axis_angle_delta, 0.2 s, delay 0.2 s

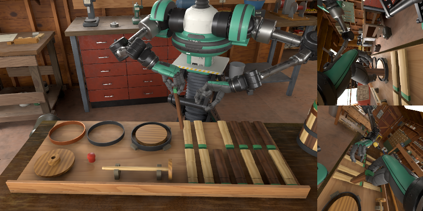R 465 49 1001, -7 23 -97, -27 93 24, 9, tips 13 34 125, 21 59 127, 3 59 127, -10 40 66, -21 39 60. L 390 144 918, 57 -43 -70, 46 87 -16, 40, tips 15 -19 124, 24 -74 125, 6 -74 125, -10 -41 64, -21 -39 59. Base. Camera 1251 368 1440, -76 -39 -52, -45 90 -1

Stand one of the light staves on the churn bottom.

right position: 1.9 -3.5 -0.2; rotation: -0.20 0.01 -0.98 36.2; gripper: 0.0; thumb: 0.0 1.0 -0.2; index: 0.0 -0.3 -0.1; middle: 0.1 -0.6 -0.2; ring: 0.0 0.0 0.0; little: 0.0 0.0 0.0
left position: 1.7 -2.3 -3.7; rotation: 0.17 0.70 0.70 30.7; gripper: 4.0; thumb: 0.0 0.0 0.0; index: 0.0 0.1 0.0; middle: 0.0 0.0 0.0; ring: 0.0 0.0 0.2; little: 0.0 0.0 0.0
base: 0.0 0.0 0.0
